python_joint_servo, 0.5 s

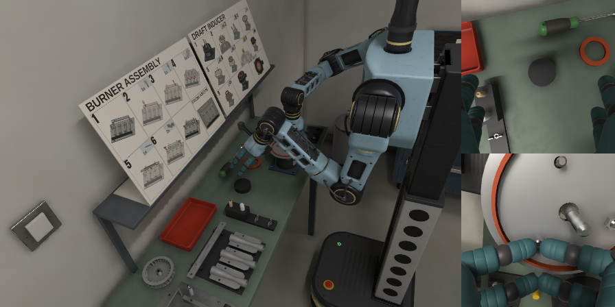R joints 57 31 -83 112 58 -95 65, 369 -77 85, 2 -7 -100, 97 23 0, 1, tips 19 -8 109, 19 9 109, -19 7 109, -19 -7 109. L joints 2 -6 -3 134 0 -107 78, 447 186 185, 48 -12 -87, -25 -97 0, 112, tips 19 66 131, 19 -66 131, -19 -66 131, -19 66 132. Torso joints 781. Base. Camera 49 920 876, 42 -66 -62, -89 -44 -13
right.servo_j([0.988, 0.547, -1.442, 1.959, 1.011, -1.652, 1.141])
right.gripper.move(0.001)
right.move_thumb(0.019, -0.008, 0.109)
right.move_index(0.019, 0.009, 0.109)
right.move_middle(-0.019, 0.007, 0.109)
right.move_ring(-0.019, -0.007, 0.109)
left.servo_j([0.028, -0.108, -0.053, 2.342, 0.004, -1.862, 1.353])
left.gripper.move(0.112)
left.move_thumb(0.019, 0.066, 0.131)
left.move_index(0.019, -0.066, 0.131)
left.move_middle(-0.019, -0.066, 0.131)
left.move_ring(-0.019, 0.066, 0.132)
torso.move(0.781)
base.move(0.000, 0.000, 0.000)

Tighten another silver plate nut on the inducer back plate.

right.servo_j([0.782, 0.504, -1.242, 1.966, 0.957, -1.776, 2.340])
right.gripper.move(0.000)
right.move_thumb(0.019, -0.004, 0.106)
right.move_index(0.019, 0.001, 0.104)
right.move_middle(-0.019, 0.000, 0.105)
right.move_ring(-0.019, 0.000, 0.104)
left.move_ring(-0.019, 0.066, 0.131)
